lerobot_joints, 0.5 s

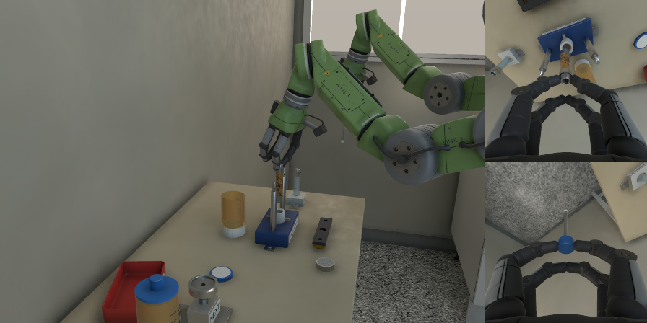R joints 25 -7 76 58 130 135 40, 537 -414 250, 31 -15 -94, 43 90 0, 17, tips 18 -16 131, 18 17 131, -18 5 130, -18 -6 130. L joints -24 -2 54 71 41 -131 -27, 557 15 189, 34 -4 -94, 11 99 0, 11, tips 19 12 147, 18 -15 146, -18 -7 145, -18 5 146. Torso joints 824. Base. Camera 119 941 519, 47 -83 -31, -87 -49 0
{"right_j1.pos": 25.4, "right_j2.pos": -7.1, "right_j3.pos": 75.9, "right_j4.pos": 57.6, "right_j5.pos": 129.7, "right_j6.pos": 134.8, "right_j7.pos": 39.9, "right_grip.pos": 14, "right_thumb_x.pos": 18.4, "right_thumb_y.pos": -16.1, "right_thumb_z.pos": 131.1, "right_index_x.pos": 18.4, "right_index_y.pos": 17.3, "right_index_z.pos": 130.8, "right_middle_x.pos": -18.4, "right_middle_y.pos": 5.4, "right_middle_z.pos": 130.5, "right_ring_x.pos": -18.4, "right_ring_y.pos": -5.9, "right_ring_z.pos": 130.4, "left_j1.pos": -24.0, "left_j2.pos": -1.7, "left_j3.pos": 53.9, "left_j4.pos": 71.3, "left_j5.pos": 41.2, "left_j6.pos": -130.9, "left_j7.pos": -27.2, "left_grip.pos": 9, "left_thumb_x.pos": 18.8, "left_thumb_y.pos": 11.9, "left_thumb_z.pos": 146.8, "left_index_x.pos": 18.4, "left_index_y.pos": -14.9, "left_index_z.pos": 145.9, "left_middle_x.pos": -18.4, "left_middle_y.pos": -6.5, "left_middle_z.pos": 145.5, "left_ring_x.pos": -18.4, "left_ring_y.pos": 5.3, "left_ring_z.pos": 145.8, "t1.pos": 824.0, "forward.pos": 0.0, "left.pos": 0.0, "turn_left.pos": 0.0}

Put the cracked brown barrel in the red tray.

{"right_j1.pos": 25.3, "right_j2.pos": -7.0, "right_j3.pos": 75.9, "right_j4.pos": 57.5, "right_j5.pos": 129.7, "right_j6.pos": 134.8, "right_j7.pos": 39.9, "right_grip.pos": 2, "right_thumb_x.pos": 18.6, "right_thumb_y.pos": -2.2, "right_thumb_z.pos": 122.3, "right_index_x.pos": 19.4, "right_index_y.pos": -5.7, "right_index_z.pos": 114.8, "right_middle_x.pos": -18.4, "right_middle_y.pos": -15.4, "right_middle_z.pos": 115.4, "right_ring_x.pos": -18.4, "right_ring_y.pos": 14.3, "right_ring_z.pos": 115.4, "left_j1.pos": -20.0, "left_j2.pos": 4.3, "left_j3.pos": 55.0, "left_j4.pos": 66.5, "left_j5.pos": 45.8, "left_j6.pos": -134.4, "left_j7.pos": -32.9, "left_grip.pos": 0, "left_thumb_x.pos": 18.8, "left_thumb_y.pos": 4.9, "left_thumb_z.pos": 143.7, "left_index_x.pos": 18.4, "left_index_y.pos": -5.3, "left_index_z.pos": 142.2, "left_middle_x.pos": -18.4, "left_middle_y.pos": 2.3, "left_middle_z.pos": 141.7, "left_ring_x.pos": -18.4, "left_ring_y.pos": -3.6, "left_ring_z.pos": 142.0, "t1.pos": 824.1, "forward.pos": 0.2, "left.pos": 0.2, "turn_left.pos": 0.0}
